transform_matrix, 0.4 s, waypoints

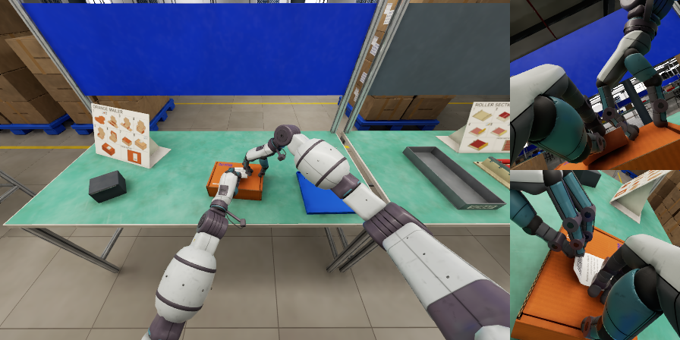R 743 -3 98, -4 4 -100, 28 96 3, 29, tips 21 33 153, 30 83 154, 6 82 153. L 690 78 119, 81 -19 -55, -56 3 -83, 0, tips 22 -49 153, 30 -65 155, 6 -64 154. Base. Head 0 45. Camera 171 -1 690, 71 0 -71, 0 -100 0
right matrix: -0.961 0.276 -0.037 0.743 0.274 0.961 0.044 -0.003 0.048 0.033 -0.998 0.098; gripper: 0.029; thumb: 0.021 0.033 0.153; index: 0.030 0.083 0.154; middle: 0.006 0.082 0.153
left matrix: -0.173 -0.559 0.811 0.690 -0.982 0.030 -0.188 0.078 0.081 -0.829 -0.554 0.119; gripper: 0.000; thumb: 0.022 -0.049 0.153; index: 0.030 -0.065 0.155; middle: 0.006 -0.064 0.154
base: 0.000 0.000 0.000
head: -0.002 0.785

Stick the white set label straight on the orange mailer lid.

right matrix: -0.960 0.277 -0.044 0.743 0.275 0.961 0.039 -0.004 0.053 0.026 -0.998 0.094; gripper: 0.031; thumb: 0.021 0.033 0.154; index: 0.030 0.083 0.155; middle: 0.006 0.084 0.155
left matrix: -0.169 -0.559 0.811 0.692 -0.982 0.029 -0.185 0.084 0.080 -0.828 -0.554 0.118; thumb: 0.021 -0.057 0.151; index: 0.029 -0.061 0.153; middle: 0.006 -0.062 0.152
